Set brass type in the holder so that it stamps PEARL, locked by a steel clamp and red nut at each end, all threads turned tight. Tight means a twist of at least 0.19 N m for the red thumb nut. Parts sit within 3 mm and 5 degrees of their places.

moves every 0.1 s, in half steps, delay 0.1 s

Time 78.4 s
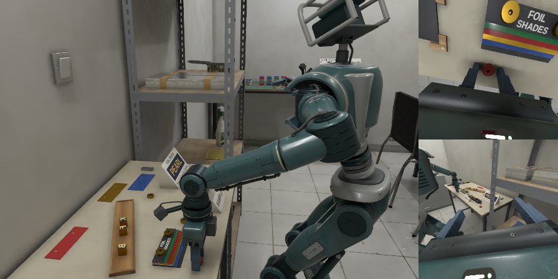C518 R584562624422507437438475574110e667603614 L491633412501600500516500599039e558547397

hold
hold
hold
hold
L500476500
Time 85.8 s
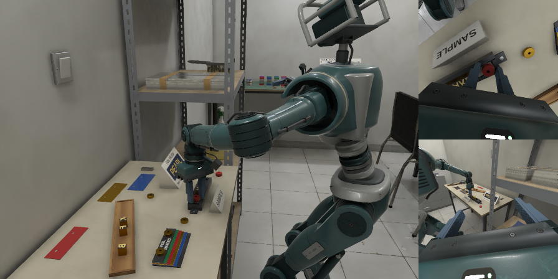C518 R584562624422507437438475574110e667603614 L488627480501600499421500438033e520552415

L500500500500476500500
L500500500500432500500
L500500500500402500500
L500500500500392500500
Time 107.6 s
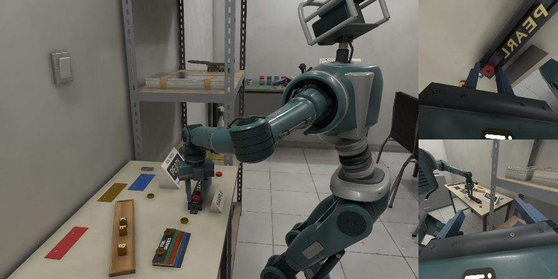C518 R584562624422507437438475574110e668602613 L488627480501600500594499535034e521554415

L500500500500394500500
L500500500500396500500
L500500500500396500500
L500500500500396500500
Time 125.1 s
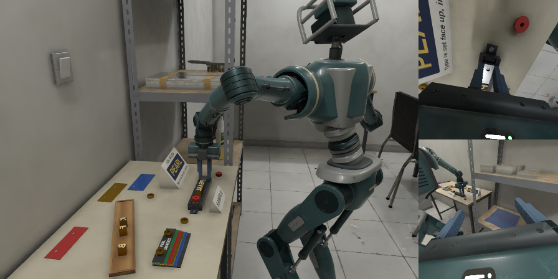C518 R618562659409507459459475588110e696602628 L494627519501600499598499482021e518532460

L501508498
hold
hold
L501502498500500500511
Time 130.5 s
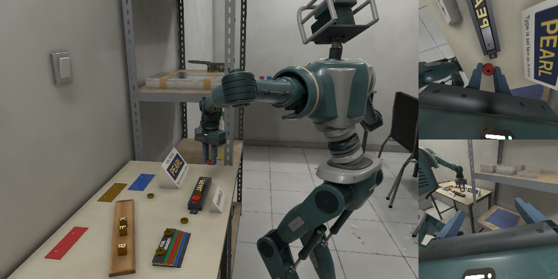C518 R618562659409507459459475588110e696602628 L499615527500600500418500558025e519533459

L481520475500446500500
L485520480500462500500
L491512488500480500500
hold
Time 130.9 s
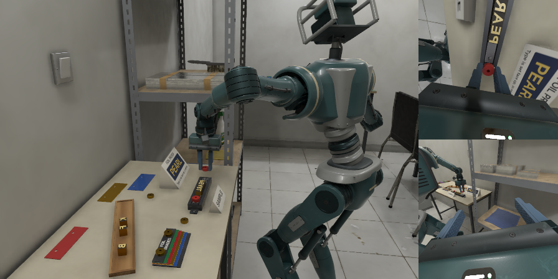C518 R618562659409507459459475588110e696602628 L495620521500600500402500520025e520531458

hold
L502500501
L500502500
L500512497
L501522493498500499500
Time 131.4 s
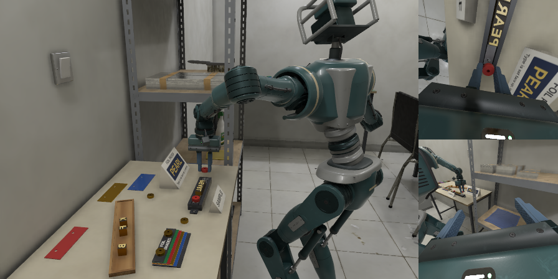C518 R618562659409507459459475588110e696602628 L494620521500600500402500518025e520531458

L501522493
L500518497
L500514500
L500512500
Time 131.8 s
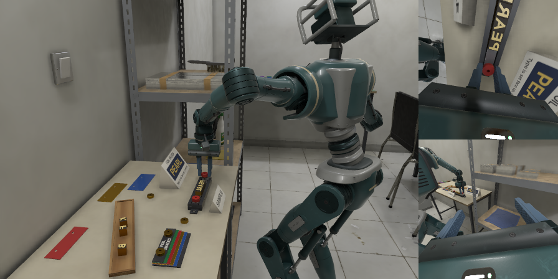C518 R618562659409507459459475588110e696602628 L494625519501600499402501518025e519532459

L498510499
L498514499
hold
hold
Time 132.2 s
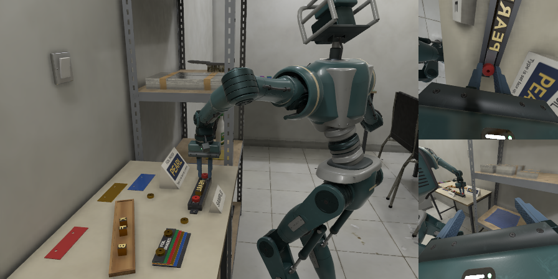C518 R618562659409507459459475588110e696602628 L494626520500600499402500518025e518533459

hold
L497506498
L498500496
L498498493
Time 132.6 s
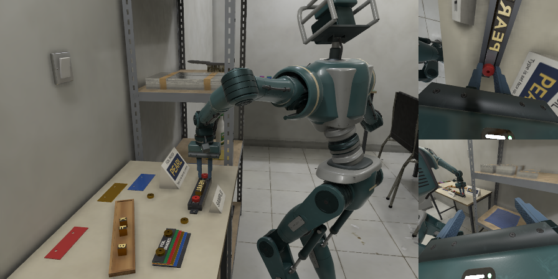C518 R618562659409507459459475588110e696603628 L494626520501600500402501518025e518533459

L499498494
hold
L500500497
L498502499
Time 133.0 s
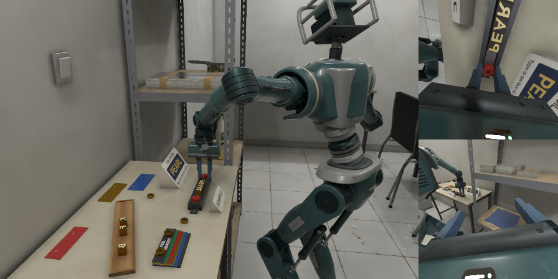C518 R618562659409507459459475588110e696603628 L494626519501600500402501518025e519532459

L500502500
L500500503
L502500504
L501500506
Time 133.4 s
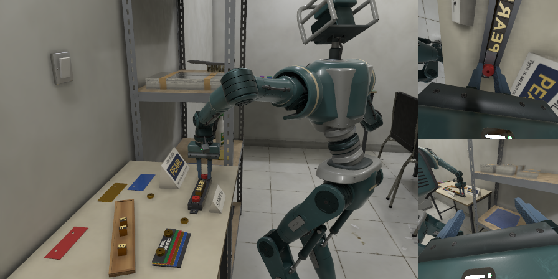C518 R618562659409507459459475588110e696602628 L494626519501600499402501518025e518533459

L501500506
L502502504
L502504501
L500504500
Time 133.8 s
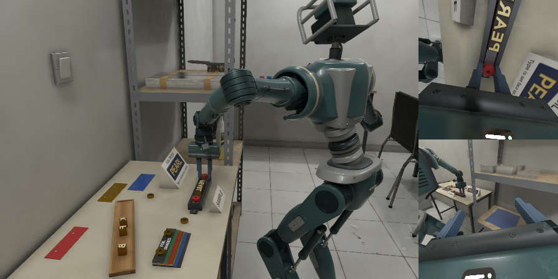C518 R618562659409507459459475588110e696602628 L494626520500600499402501518025e518533460

L501504498
L500504500
L500504500
hold
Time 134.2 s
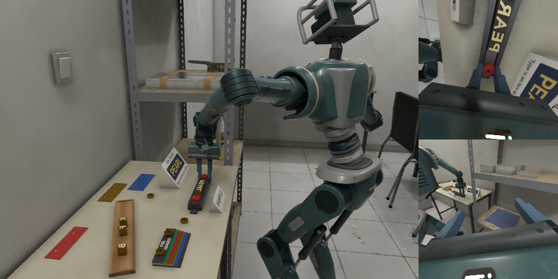C518 R618562659409507459459475588110e696602628 L494627520500600499402501518024e518533460

hold
L500504500500544500500
L500504500500588500500
L500504500500602500500e501504496
L500504500500602500500
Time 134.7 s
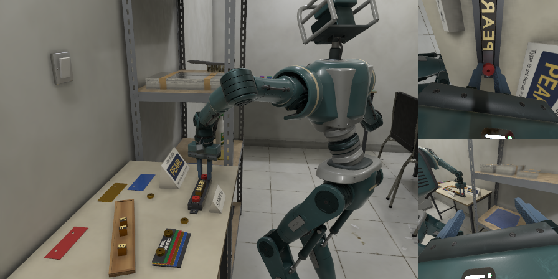C518 R618562659409507459459475588110e696602628 L494627520501600499413501549024e518533460

L500504500500604500500
L497504500500606500500
L499504502500606500500
L499504502500606500500
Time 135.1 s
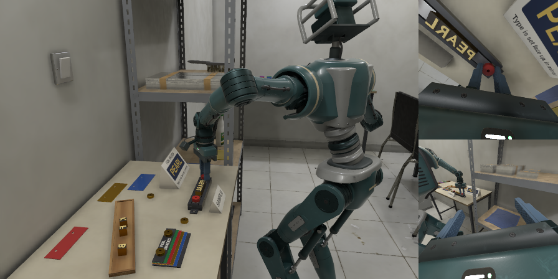C518 R618562659409507459459475588110e696602628 L495627519501600499472501596024e518533460

L499504502500604500500
L498504503500604500500
L498504503500604500500
L499504504502606501500
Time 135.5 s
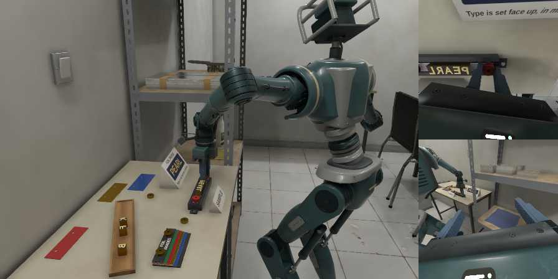C518 R618562659409507459459475588110e696602628 L495627519501600499549501587024e518532460

L499504504502606501500e500506500
L499504504501606498500
L499504504501606498500
L501504506502604501500
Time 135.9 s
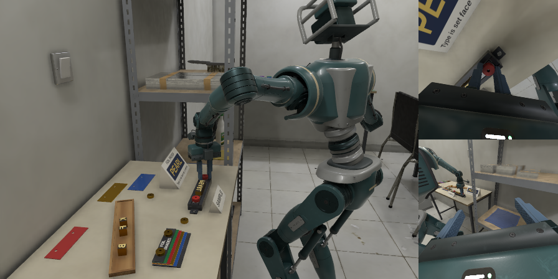C518 R618562659409507459459475588110e696602628 L494627519501600499596500526024e518532460

L501504506502606501500
L501504506501606498500
L502504507501606498500
L502502507501606498500
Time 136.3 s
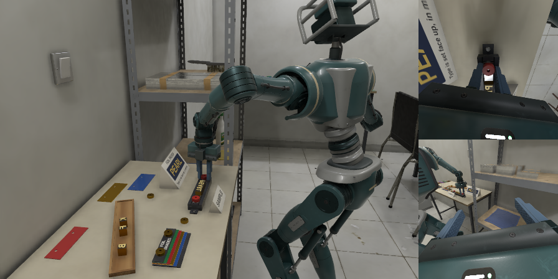C518 R618562659409507459459475588110e696602628 L494627519500600499587499450024e517531460

L503502505501606498500
L503502505501606498500e500506497
L503502505501606498500
L503502505501606498500
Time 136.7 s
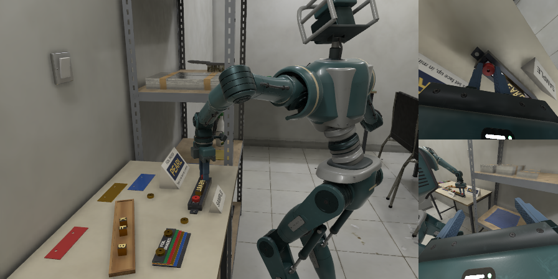C518 R618562659409507459459475588110e696602628 L494627519500600499525499403024e517531460

L505502504501604498500
L505502504500604500500
L505502504500606500500
L503502502501598498500
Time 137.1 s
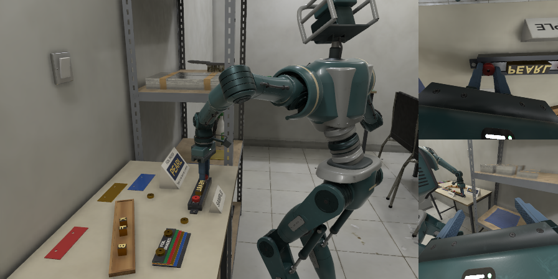C518 R618562659409507459459475588110e696602628 L494627519500600499449499414024e517531461

L503502502501560498500
L503502502500522500500
hold
hold
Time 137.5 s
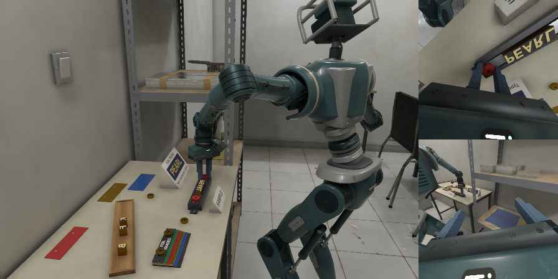C518 R618562659409507459459475588110e696602628 L494627519500600499416500446024e517530461

L503502502500502500510
L503502502500502500509
hold
hold
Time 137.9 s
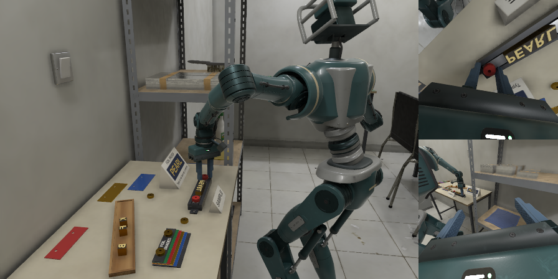C518 R618562659409507459459475588110e696602628 L494627520500600500415500447034e517531461

L498500499500492500500
L498500499500454500500
L500500500501412498500
L500500500501394498500
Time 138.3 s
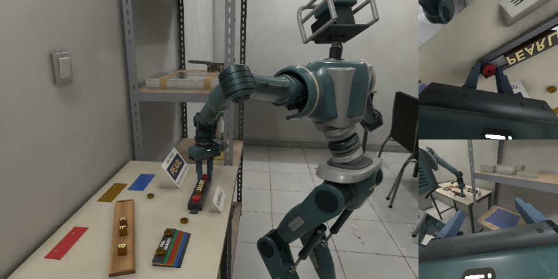C518 R618562659409507459459475588110e696602628 L494627520500600500424500435033e517531461

L500500500500390500500e502508497
L500500500500392500500
L500500500500390500500
L500498500500390500500
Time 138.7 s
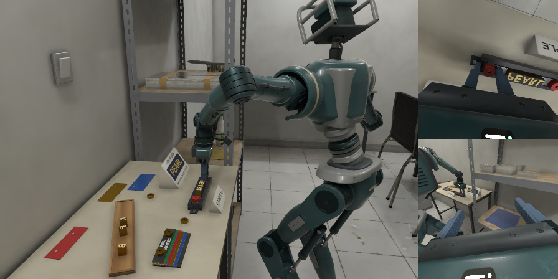C518 R618562659409507459459475588110e696602628 L494627520500600500496500400033e517532461

L500500500500390500500
L500500500501392498500
L500500500501390498500
L500500500500392500500
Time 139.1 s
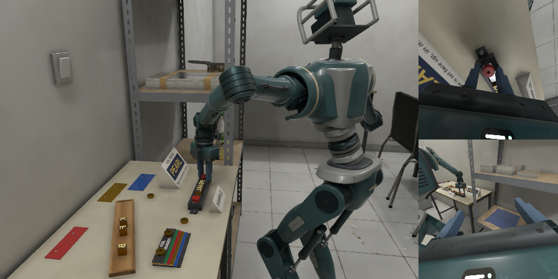C518 R618562659409507459459475588110e696602628 L494627520501600500572499430033e517532461

L500500500500390500500e501508498
L500500500500390500500
L500500500500392500500
L500500500500392500500
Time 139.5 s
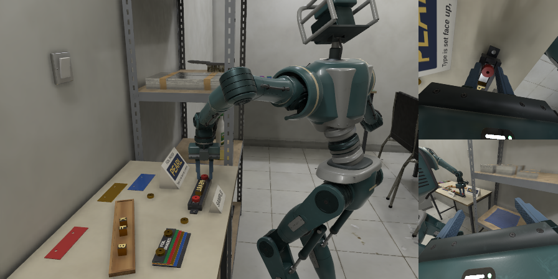C518 R618562659409507459459475588110e696602628 L494627520501600500600499507033e517532460

L500500500500390500500
L500500500500390500500
L500500500500390500500
L500500500500392500500
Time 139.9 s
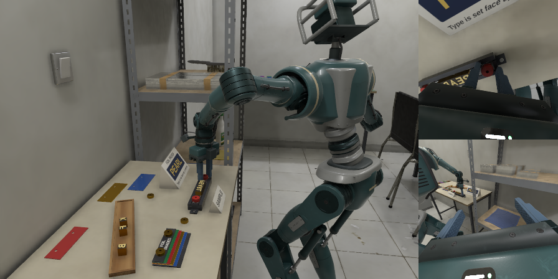C518 R618562659409507459459475588110e696602628 L494627520500600500562500578033e517532460

L500500500500392500500e502508494
L500500500500390500500
L500500500501388498500
L500500500501390498500
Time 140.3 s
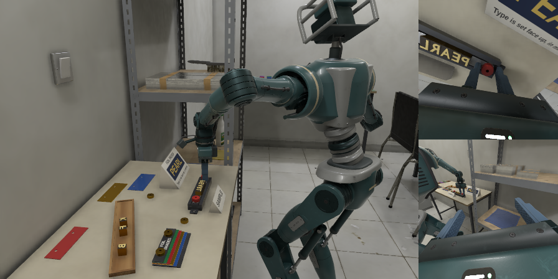C518 R618562659409507459459475588110e696602628 L494627520500600500484500599033e518533460

L500500500500398500500
L500500500498438499500
hold
L500500500500496500500
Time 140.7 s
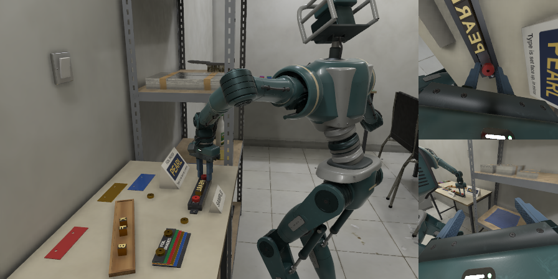C518 R618562659409507459459475588110e696602628 L494627520501600499425501566033e518533460

hold
hold
L500500500500502500480
hold
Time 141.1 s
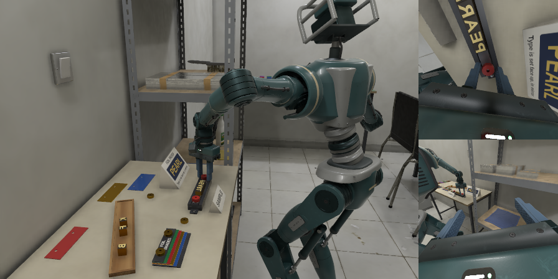C518 R618562659409507459459475588110e696602628 L494627520501600499424501565033e518533460

hold
hold
L499500502500508500500
L499500502500546500500
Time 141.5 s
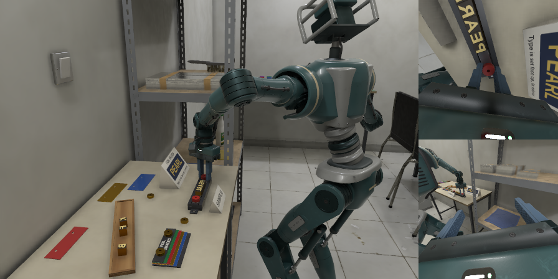C518 R618562659409507459459475588110e696602628 L494627519501600499424501565025e518533460

L499500502502586501500
L499500502502606501500
L499500502500610500500
L499500502502610501500
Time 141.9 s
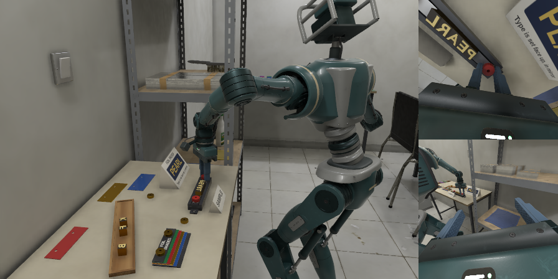C518 R618562659409507459459475588110e696602628 L495627519501600499469501595025e518533460

L498500503502610501500e501504498
L499500504500610500500
L499500504502612501500
L499500504502610501500
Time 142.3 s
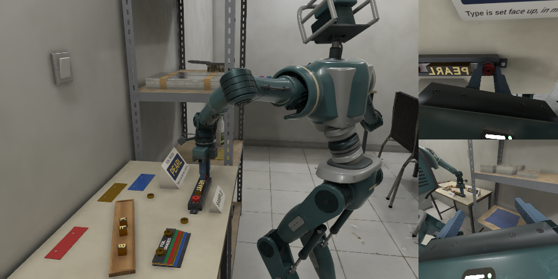C518 R618562659409507459459475588110e696602628 L495627519501600499550501587025e518533460

L499500504502610501500
L501500506501610498500
L501500506501612498500
L501500506503612500500
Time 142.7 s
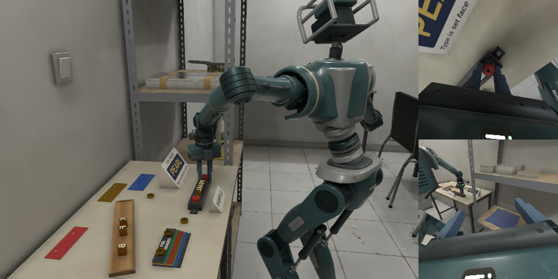C518 R618562659409507459459475588110e696602628 L494627519501600499598500522025e517532460

L502500507503612500500e501504498
L502500507501610498500
L502500507501610498500
L502500507501610498500
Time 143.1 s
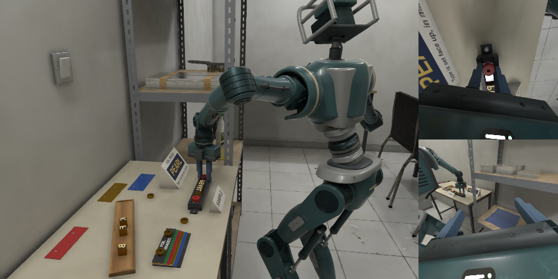C518 R618562659409507459459475588110e696602628 L494627519500600499581499442025e517532460

L503500505501610498500
L503500505501610498500
L503500505501612498500
L505500504501610498500
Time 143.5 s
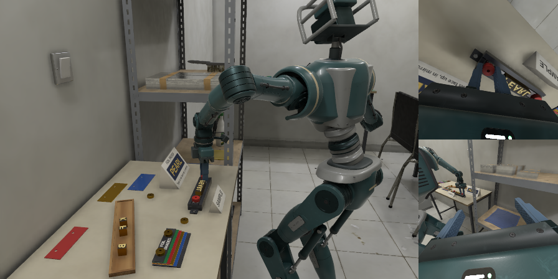C518 R618562659409507459459475588110e696602628 L494627519500600499511499401025e517531461

L505500504501612498500
L505500504500610500500e500504500
L503500502500602500500
L503500502501566498500
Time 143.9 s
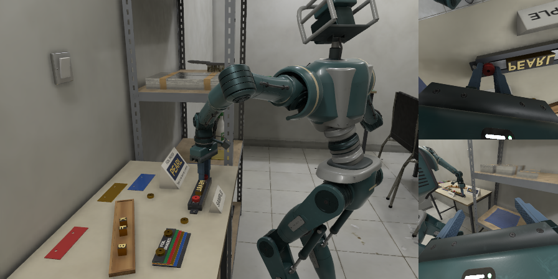C518 R618562659409507459459475588110e696602628 L494627519500600499434500425025e517531461

hold
L503500502500504500500
hold
hold
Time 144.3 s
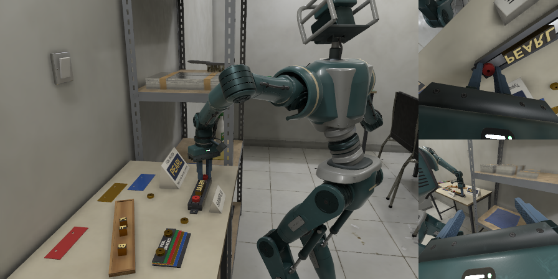C518 R618562659409507459459475588110e696602628 L494627519500600500416500446025e517531461

L503500502500500500510
L503500502500500500509
hold
hold
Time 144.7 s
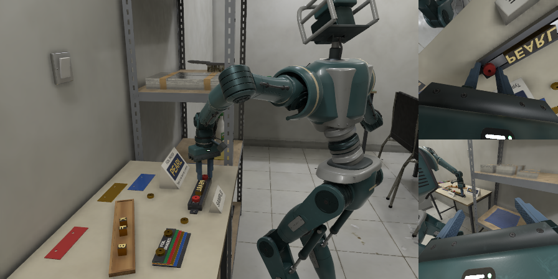C518 R618562659409507459459475588110e696602628 L494627520500600500415500447034e517531461

L500500497498492499500
L498500499501454498500
L500500500501412498500
L500500500500396500500
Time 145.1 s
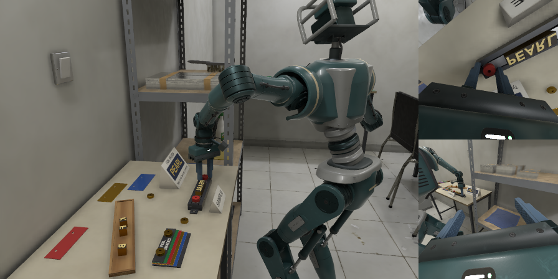C518 R618562659409507459459475588110e696602628 L494627520501600500425500434034e517531461

L500500500500390500500
L500500500500390500500
L500500500500390500500e502510494
L500500500500392500500
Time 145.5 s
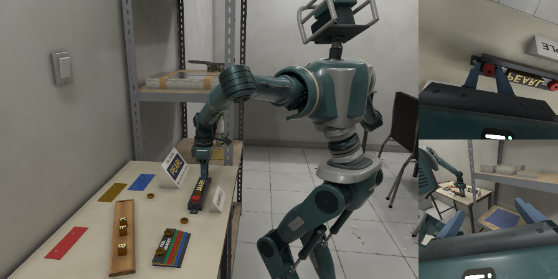C518 R618562659409507459459475588110e696602628 L494627520501600500497500400034e517531461

L500500500500392500500
L500500500500392500500
L502500501500390500500
L502500501501390498500
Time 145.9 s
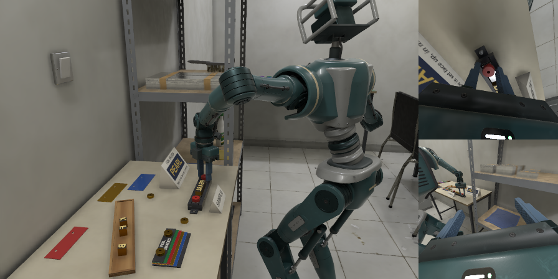C518 R618562659409507459459475588110e696602628 L494627520500600499571499430034e517532460

L500500500501390498500
L498500499500390500500
L500500500500392500500
L500500500500392500500
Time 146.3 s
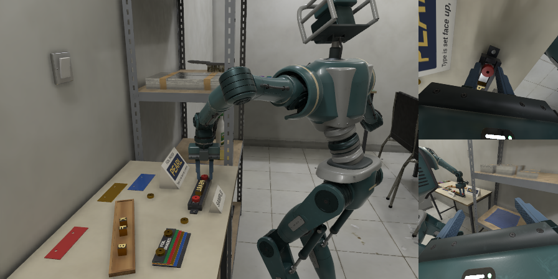C518 R618562659409507459459475588110e696602628 L494627520501600500600499507034e517532460

L500500500500390500500
L500500500500390500500e502508497
L500500500500392500500
L500500500500390500500
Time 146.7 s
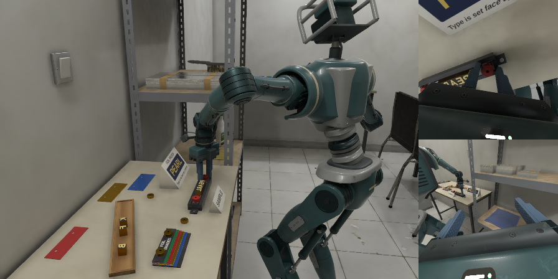C518 R618562659409507459459475588110e696602628 L494627520501600500562500578034e518533460

L500500500500390500500
L500500500500390500500
L500500500500390500500
L500500500500390500500
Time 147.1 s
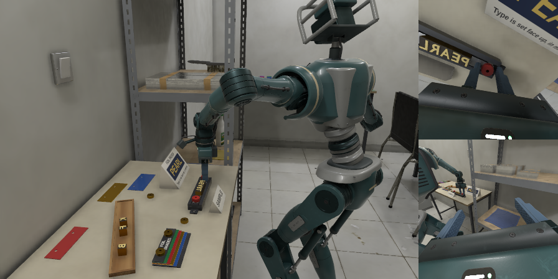C518 R618562659409507459459475588110e696602628 L494627520500600500484500599034e518533460

L500500500501398498500
L500500500501436498500
L500500500498478499500
hold
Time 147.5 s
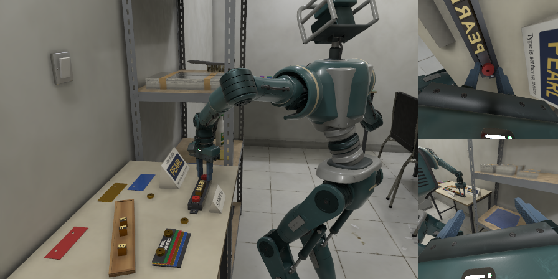C518 R618562659409507459459475588110e696602628 L494627520501600500425500566034e518533460

hold
L500500500500500500479
hold
hold
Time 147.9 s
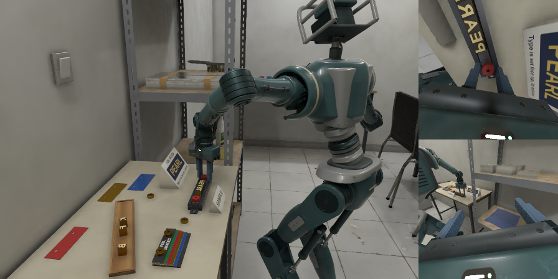C518 R618562659409507459459475588110e696602628 L494627520501600499424501565033e517533460

hold
L499500502502508501500
L499500502502548501500
L499500502500588500500e500504500
